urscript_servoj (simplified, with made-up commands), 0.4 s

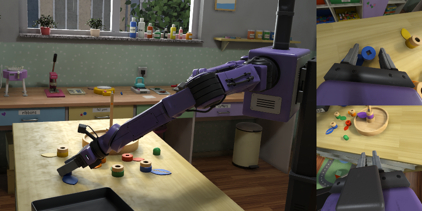R joints 80 49 85 116 -93 -31 6, 490 11 141, 29 76 -58, 93 -36 0, 20. L joints 86 80 58 82 -165 -20 -78, 576 617 25, 76 29 -57, 36 -93 0, 59. Torso joints 789. Camera -254 1569 543, 45 -86 -23, -88 -47 6
right: servoj([1.3906, 0.8493, 1.4841, 2.0222, -1.6186, -0.5405, 0.1090])
right: rq_move(201)
left: servoj([1.5028, 1.4003, 1.0151, 1.4274, -2.8770, -0.3474, -1.3558])
left: rq_move(94)
set_torso([0.789])

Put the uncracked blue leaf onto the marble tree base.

right: servoj([1.3908, 0.8489, 1.4842, 2.0218, -1.6174, -0.5406, 0.1084])
left: servoj([1.4785, 1.3981, 1.0388, 1.4218, -2.8818, -0.3464, -1.3534])
left: rq_move(202)
